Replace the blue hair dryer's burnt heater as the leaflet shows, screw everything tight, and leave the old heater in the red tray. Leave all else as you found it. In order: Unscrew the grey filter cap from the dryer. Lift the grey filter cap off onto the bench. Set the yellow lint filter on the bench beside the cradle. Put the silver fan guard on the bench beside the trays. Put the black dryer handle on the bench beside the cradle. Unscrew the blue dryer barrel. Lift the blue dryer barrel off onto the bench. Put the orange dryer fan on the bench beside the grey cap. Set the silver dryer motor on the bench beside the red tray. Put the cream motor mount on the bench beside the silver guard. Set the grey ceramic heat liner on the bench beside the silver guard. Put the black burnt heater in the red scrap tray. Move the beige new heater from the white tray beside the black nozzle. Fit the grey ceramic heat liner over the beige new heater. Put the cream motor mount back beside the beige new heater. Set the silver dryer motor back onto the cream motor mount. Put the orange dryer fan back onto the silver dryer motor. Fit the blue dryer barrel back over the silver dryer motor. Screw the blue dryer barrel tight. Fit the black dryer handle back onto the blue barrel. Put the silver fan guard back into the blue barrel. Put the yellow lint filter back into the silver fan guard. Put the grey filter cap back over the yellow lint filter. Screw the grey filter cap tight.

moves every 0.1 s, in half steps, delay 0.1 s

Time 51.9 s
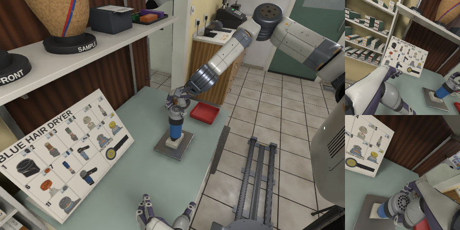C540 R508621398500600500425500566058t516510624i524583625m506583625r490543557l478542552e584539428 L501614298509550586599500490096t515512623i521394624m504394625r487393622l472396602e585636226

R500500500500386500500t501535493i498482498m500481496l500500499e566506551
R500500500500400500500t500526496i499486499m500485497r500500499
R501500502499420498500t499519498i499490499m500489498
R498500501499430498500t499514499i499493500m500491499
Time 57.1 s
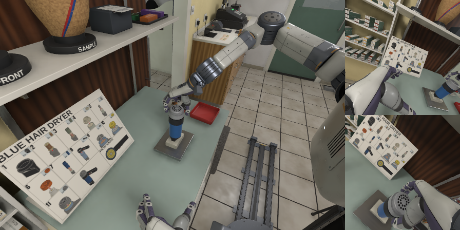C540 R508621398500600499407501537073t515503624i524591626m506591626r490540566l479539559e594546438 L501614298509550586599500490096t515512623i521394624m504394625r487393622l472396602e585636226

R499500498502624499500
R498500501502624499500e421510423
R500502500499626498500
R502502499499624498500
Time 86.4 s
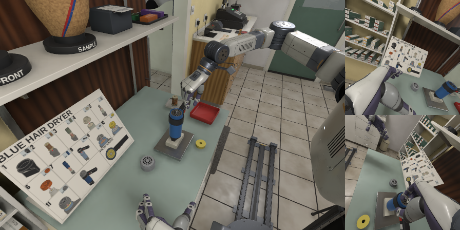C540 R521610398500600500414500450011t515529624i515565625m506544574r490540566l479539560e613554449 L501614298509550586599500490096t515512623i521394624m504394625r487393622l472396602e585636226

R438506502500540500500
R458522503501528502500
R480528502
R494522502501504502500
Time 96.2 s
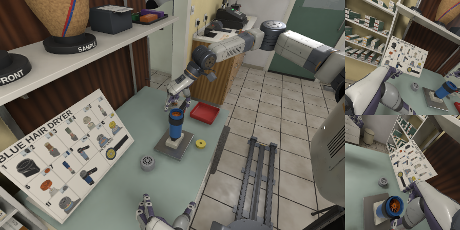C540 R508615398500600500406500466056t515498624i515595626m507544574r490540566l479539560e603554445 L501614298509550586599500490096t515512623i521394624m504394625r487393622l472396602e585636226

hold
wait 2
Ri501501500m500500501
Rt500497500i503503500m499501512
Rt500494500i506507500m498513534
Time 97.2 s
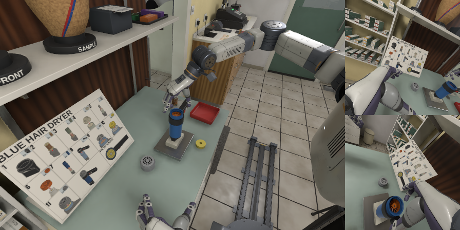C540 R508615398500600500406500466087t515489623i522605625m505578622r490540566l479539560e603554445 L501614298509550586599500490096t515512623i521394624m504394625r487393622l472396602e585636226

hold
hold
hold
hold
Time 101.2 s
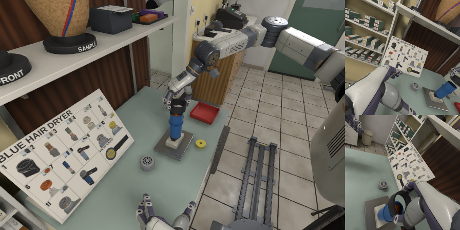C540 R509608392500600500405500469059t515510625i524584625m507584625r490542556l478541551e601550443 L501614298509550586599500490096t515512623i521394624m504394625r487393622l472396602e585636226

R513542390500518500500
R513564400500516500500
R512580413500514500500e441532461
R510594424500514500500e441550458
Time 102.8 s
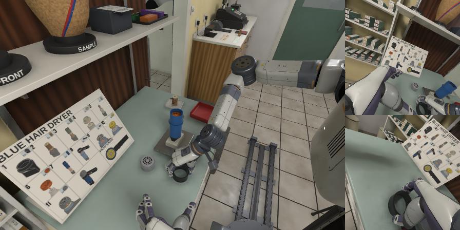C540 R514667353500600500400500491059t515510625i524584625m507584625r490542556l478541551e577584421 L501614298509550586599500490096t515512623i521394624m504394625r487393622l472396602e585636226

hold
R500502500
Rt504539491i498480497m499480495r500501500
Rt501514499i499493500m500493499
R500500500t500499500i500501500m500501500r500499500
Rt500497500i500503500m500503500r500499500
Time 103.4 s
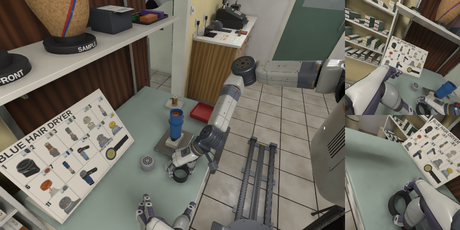C540 R514667353500600500400500491061t515509625i524585625m506585625r490543556l478541551e577584421 L501614298509550586599500490096t515512623i521394624m504394625r487393622l472396602e585636226

Rt500496499i500505500m500505500
Rt500485499i500514500m500515500r500500503l500500503
Rt500489499i499511500m500512500r500499504l500499503
Rt500495500i499504500m500504500r500499508l501498506
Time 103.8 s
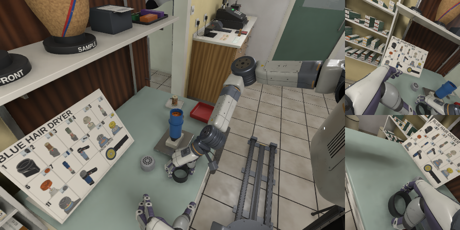C540 R514667353500600500400500491081t515499624i525595626m506595626r490541558l478541552e577584421 L501614298509550586599500490096t515512623i521394624m504394625r487393622l472396602e585636226

Rt500503500i499497500m500496500l500499504
Ri500496500l500500503
Rr500500502l500500502
R500498500
R500494500r500500501
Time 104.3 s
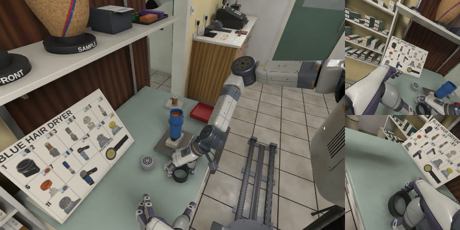C540 R514667353500600500400500491080t515499624i524594626m506594625r490540565l478540557e577584421 L501614298509550586599500490096t515512623i521394624m504394625r487393622l472396602e585636226

R500478500r500500501l501500501
R500458500t500505501i500496500m500495500l501500501
R500432503500506500500
R499414506500512500500t500502500i500500499m500500499e496444512
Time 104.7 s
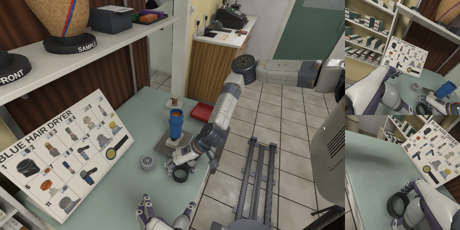C540 R514664353500600500400500491078t515500624i524593626m506593625r490540566l479539559e577582422 L501614298509550586599500490096t515512623i521394624m504394625r487393622l472396602e585636226

R499404516500526500500t500512500i500497500m500496499r500500499
R496402522500540500500t500501500i500499500m500499500r500500499
R496410530499554498500t500511500i500492500m500492500l500500499
R496418532500560500500t500495500i500501500m500501501r500500501l500500501e489464491
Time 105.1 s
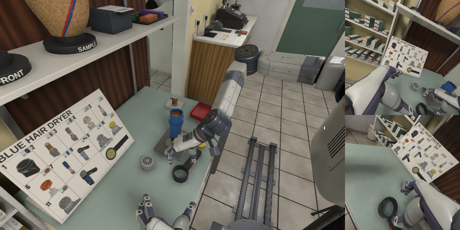C540 R514646356500600500400500507065t515509625i524589625m506589625r490540566l479539559e577572424 L501614298509550586599500490096t515512623i521394624m504394625r487393622l472396602e585636226

R495426535500564500500i500501500r500500501e485464486
R494432536500568500500e484464484
R493438539500570497500i500501500
R495442538500572497500
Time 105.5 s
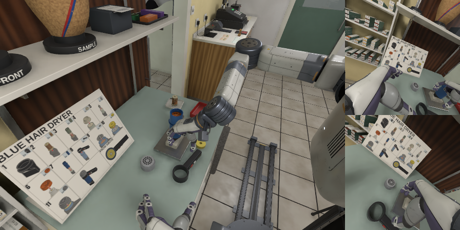C540 R513631362499600499411500546069t515505625i524589625m506589626r490540566l479539560e575566423 L501614298509550586599500490096t515512623i521394624m504394625r487393622l472396602e585636226

R495446538502574499500
R494450541500576500500
R494454541500574500500e480472472 Le502500499
R494458541502574499500e482442468
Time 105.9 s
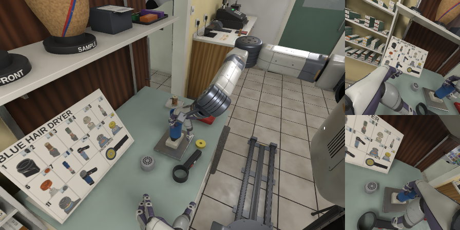C540 R512620370499600499444500583070t515504625i524589625m506589626r490540566l479539560e572563418 L501614298509550586599500490096t515512623i521394624m504394625r487393622l472396602e585636226

R494460541502576499500e481424462 Le500500500
R493460542502578499500e484426460
R493464542500578500500e491428463
R495468545500580500500e490436458
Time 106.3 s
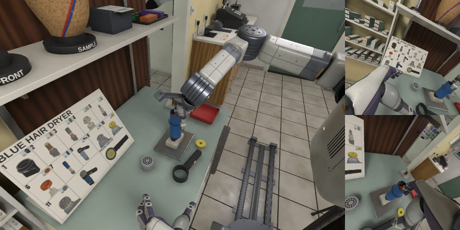C540 R511612378500600500491500600070t515504625i524589625m506589626r490540566l479539560e569551412 L501614298509550586599500490096t515512623i521394624m504394625r487393622l472396602e585636226

R495472545500580500500e492444457
R494476543499580498500e491462460
R494482543499580498500e489480464
R494488543500580500500e486502473
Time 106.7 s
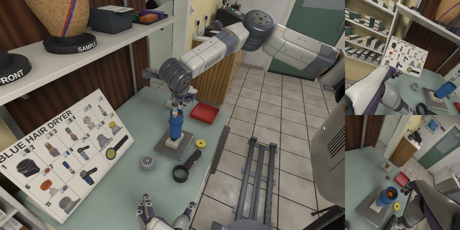C540 R510607387500600500544500590070t515504625i524589625m506589626r490540566l479539560e567540404 L501614298509550586599500490096t515512623i521394624m504394625r487393622l472396602e585636226

R494498543500580500500
R494514543500578500500
R495534535499564498500
R496548525500546500500
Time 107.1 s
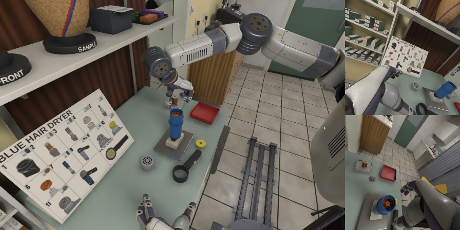C540 R508606395500600500584501555070t515504625i524589625m506589626r490540566l479539560e564544401 L501614298509550586599500490096t515512623i521394624m504394625r487393622l472396602e585636226

R499548513500524500500
R501536504
R500518500
hold
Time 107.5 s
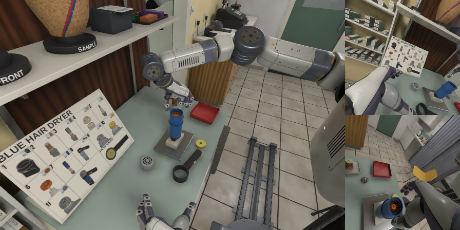C540 R508614398500600500593500536070t515504625i524589625m506589626r490540566l479539560e563552400 L501614298509550586599500490096t515512623i521394624m504394625r487393622l472396602e585636226

hold
R500500500
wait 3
R500514500
R500530500
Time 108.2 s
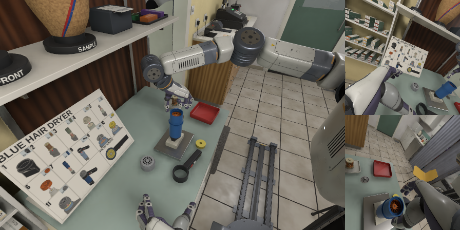C540 R508615398500600500593500536070t515504625i524589625m506589626r490540566l479539560e563552400 L501614298509550586599500490096t515512623i521394624m504394625r487393622l472396602e585636226

R500546500
R500548500
R500542500
R500528500
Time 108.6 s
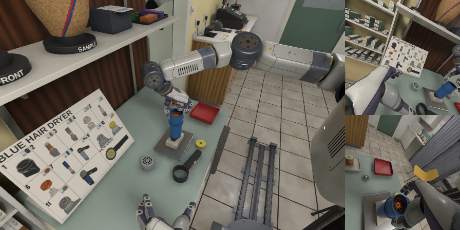C540 R508623398500600500593500536070t515504625i524589625m506589626r490540566l479539560e562557400 L501614298509550586599500490096t515512623i521394624m504394625r487393622l472396602e585636226

hold
hold
hold
Rt500510500i500489500m500488500
R500500500
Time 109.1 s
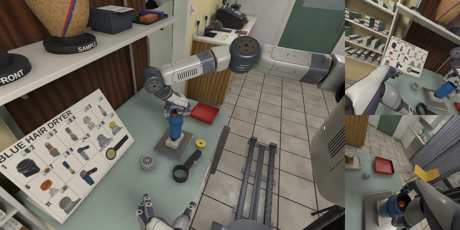C540 R508626398500600500593500536070t515504625i524589625m506589626r490540566l479539560e562559400 L501614298509550586599500490096t515512623i521394624m504394625r487393622l472396602e585636226

Rt500509500i500489500m500488500
Rt500498500i500493500m500496500
Rt501517498i499492499m500491498r500500498l500500498
Rt503538491i498484497m499483494r500500497
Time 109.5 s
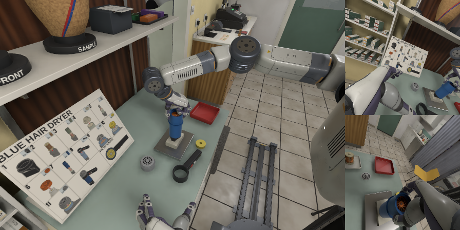C540 R508626398500600500593500536054t515510625i524579626m506579626r490540566l479539560e562559400 L501614298509550586599500490096t515512623i521394624m504394625r487393622l472396602e585636226

Rt505553481i498478494m499477491l501500497
Rt504551482i498477494r500500497
Rt504552480i497472493m500472490r500500497l501501497
Rr500500497
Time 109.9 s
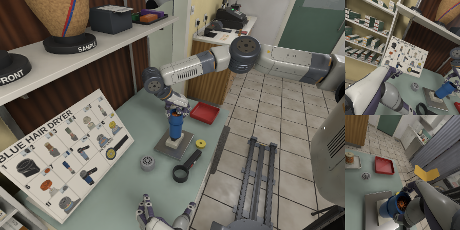C540 R508626398500600500593500536050t516514625i524578625m506579625r490540563l479539557e562559400 L501614298509550586599500490096t515512623i521394624m504394625r487393622l472396602e585636226

R500500500r500500497l500500498
Rr500500497l500500498
hold
R500500500502496499500t503548482i498474493m499474491r500501497l500501498
R500500500502476499500t502541487i498478495m499477493l500501498
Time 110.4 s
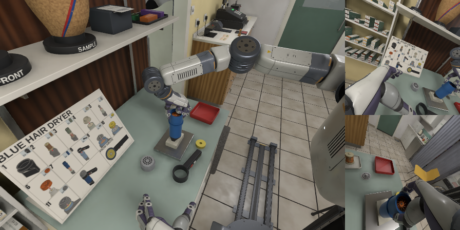C540 R508626398500600500593500536050t516513625i524578626m507578625r490540559l479540554e562559400 L501614298509550586599500490096t515512623i521394624m504394625r487393622l472396602e585636226

R500500500500448500500t501538489i498480496m499479494r500501498l500501498
R500500500500418500500t501543486i497477494m500477492r500501499
R500500500500396500500t498548483i498474494m500476492l500501499
R498500501500380500500t495553479i499472492m501476490r499501499
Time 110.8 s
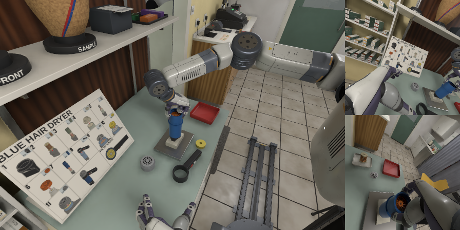C540 R508626398500600500579500561049t523513625i523578625m505576625r490541557l478541551e563555402 L501614298509550586599500490096t515512623i521394624m504394625r487393622l472396602e585636226

R498500501500374500500t493552479m501476491r499501499
R500500500500374500500t494552479r500502499
R502500499500376500500t498552480i497473493
R502500499500376500500
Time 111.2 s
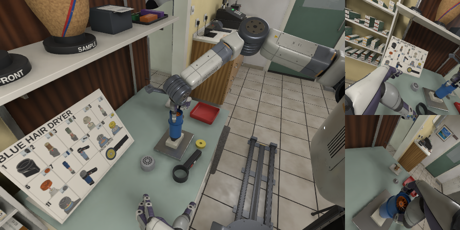C540 R508626398500600500511500599050t514513624i525577625m507578625r490542556l478542551e570546413 L501614298509550586599500490096t515512623i521394624m504394625r487393622l472396602e585636226

R502500499500376500500t506552480m499472490
R503500500500376500500t508551481i496476493m499473490
R503500500500376500500t508549483i496476494e578492572
R501500502500380500500t508548483i496477494m498474491
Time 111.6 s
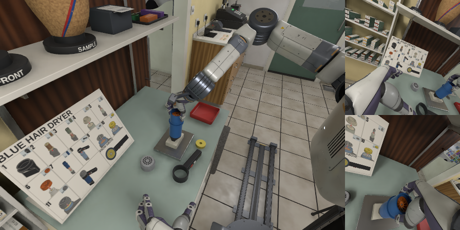C540 R508626398500600500434500575049t511513624i525576625m508578626r490543556l478542551e583542428 L501614298509550586599500490096t515512623i521394624m504394625r487393622l472396602e585636226

R501500502500384500500e562496547
R501500502499402498500
R501500502497422500500t506549483i497476494
R500500503497436500500t506550482i497475494
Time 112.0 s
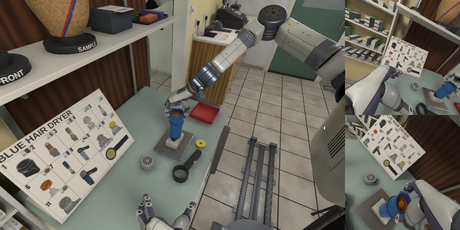C540 R508626398500600501400500508050t514513624i524577625m507578626r490543556l478542551e595541437 L501614298509550586599500490096t515512623i521394624m504394625r487393622l472396602e585636226

R500500503499440498500
R497500502500440500500e512550521
R498500501500438500500e518584529
R500500503500436500500e513602525
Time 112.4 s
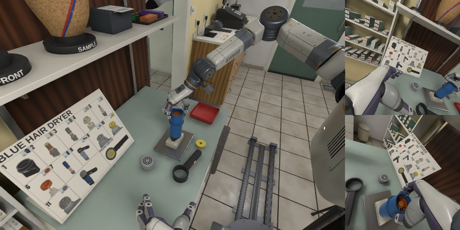C540 R508626398500600500405500467050t515513624i524577625m507578626r490543556l478542551e598544440 L501614298509550586599500490096t515512623i521394624m504394625r487393622l472396602e585636226

R501500504500434500500e504596512 Le503500500
R501500502500424500500
R500500500500414500500
R499500498500402500500
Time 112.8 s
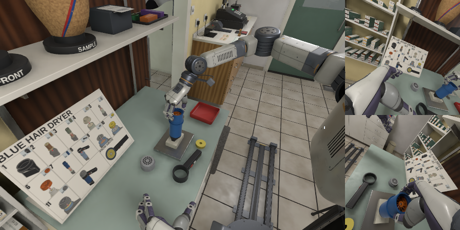C540 R508626398500600500428500430050t515513624i524577625m507578626r490543556l478542551e599562443 L501614298509550586599500490096t515512623i521394624m504394625r487393622l472396602e585636226

R500500500500390500500
R500500500500380500500e408518425
R500500500500382500500
R499500498503392500500
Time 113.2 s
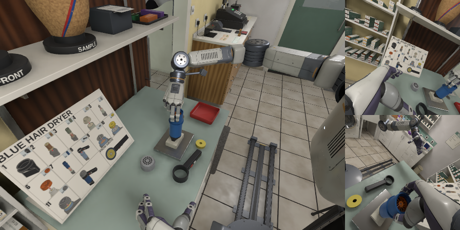C540 R508626398500600499490499401050t515513624i524577625m507578626r490543556l478542551e586570434 L501614298509550586599500490096t515512623i521394624m504394625r487393622l472396602e585636226

R499500498503410500500
R500500500503434500500t503532493i498484497m499484496
R501500502502464499500t500506500i500497500m500497500
Rt500498500i500502500m500502500
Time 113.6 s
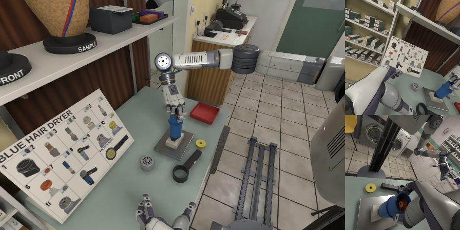C540 R508626398500600499548499412050t515512625i524577625m506578626r490543556l478542551e572570418 L501614298509550586599500490096t515512623i521394624m504394625r487393622l472396602e585636226

Rt499497500i500504500m501504500
Rt499492499i500508500m500508500r500499501l500499501
Rt499491499i499512499m500512499r500499502
Rt500496500i499506500m500507500r500498506l501498505
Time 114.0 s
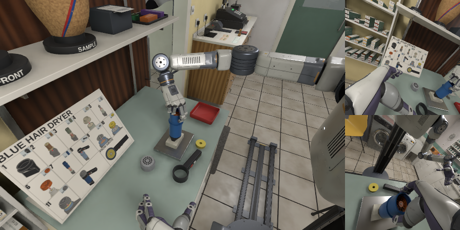C540 R508626398500600499553499416059t515508624i525582626m507582626r490543556l478542551e571570416 L501614298509550586599500490096t515512623i521394624m504394625r487393622l472396602e585636226

Rt500501500i499501500m500501499r500499504l500499503
Rt500504500m500497500r500498507l501498506
Rt500503500i500498500
Rt500502500r500499505l501499504
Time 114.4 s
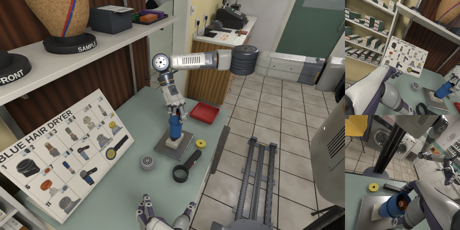C540 R508626398500600500553500415068t515505624i523587626m506588625r490541561l478540555e571570416 L501614298509550586599500490096t515512623i521394624m504394625r487393622l472396602e585636226

hold
hold
R500500500500524500500e521494527
R500500500501554502500
